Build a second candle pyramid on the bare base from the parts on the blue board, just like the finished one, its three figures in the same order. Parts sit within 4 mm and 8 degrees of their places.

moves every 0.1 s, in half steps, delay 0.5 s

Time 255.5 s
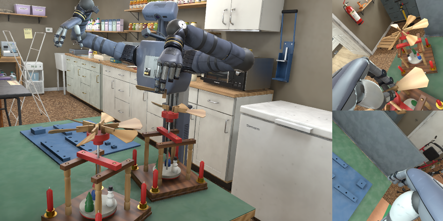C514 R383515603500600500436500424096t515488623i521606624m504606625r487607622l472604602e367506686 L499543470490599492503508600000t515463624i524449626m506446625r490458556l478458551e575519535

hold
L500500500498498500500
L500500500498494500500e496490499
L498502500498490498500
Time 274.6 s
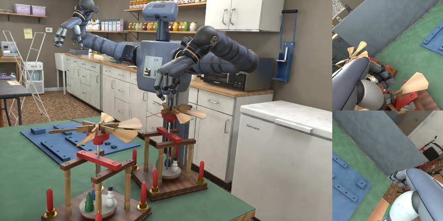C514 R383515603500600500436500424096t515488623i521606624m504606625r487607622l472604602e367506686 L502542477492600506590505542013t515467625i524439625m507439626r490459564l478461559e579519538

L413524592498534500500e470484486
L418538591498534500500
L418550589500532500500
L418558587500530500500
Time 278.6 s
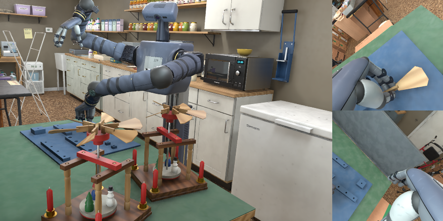C514 R383515603500600500436500424096t515488623i521606624m504606625r487607622l472604602e367506685 L410606578500600500569500428001t515463624i524447626m506446625r490460565l479461559e497538531

L563420425502456498500r500499497l500500498e596440479
L567430422504452499500e603448487
L568436418502450500500r500499497l500499498e605452495
L571440417502448500500e604462503
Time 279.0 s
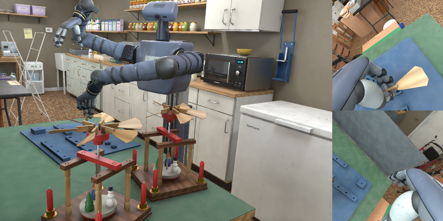C514 R383515603500600500436500424096t515488623i521606624m504606625r487607622l472604602e367506686 L415590572500600500578500438000t515462624i525447626m507446625r490460561l479460555e506526527

L571444415502448498500e600472509
L573448413502446498500r500499499l500499499e597480514
L573448413502446500500e592486519
L573446413502448500500e585492522
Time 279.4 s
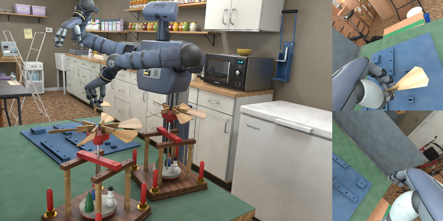C514 R383515603500600500436500424096t515488623i521606624m504606625r487607622l472604602e367506686 L430573554499600502595501470000t515462624i524448626m507446625r490459558l479460553e529514524

L571444413502448500500r500499499e573494523
L571440415502448500500e563496523
L571438417502448500500e552494523
L571440415502448500500
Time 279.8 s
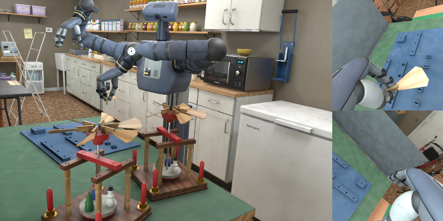C514 R383515603500600500436500424096t515488623i521606624m504606625r487607622l472604602e367506686 L446561535497600504599503511000t515462624i524448626m507446625r490458557l478458551e551509527

L571444415500448500500
L572450411500446500500
L575458407500444500500
L577470406500442500500e516498510
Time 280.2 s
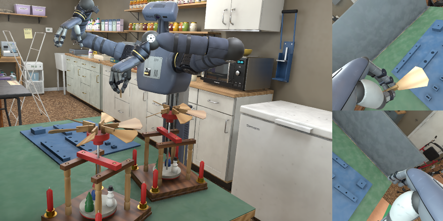C514 R383515603500600500436500424096t515488623i521606624m504606625r487607622l472604602e367506686 L461548516494600504587503549000t515462624i524448626m507446625r490458556l478458551e566509532

L577482404500440502500e512496509
L577500406498442500500
L572516409498446500500
L556536426500456500500t503485495
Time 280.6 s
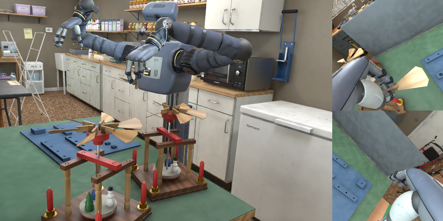C514 R383515603500600500436500424096t515488623i521606624m504606625r487607622l472604602e367506686 L478537497491600502560504580000t515462624i524448626m507446625r490458556l478458551e573510535

L539552449500468498500
L520552472498482498500
L504542491
L498524500
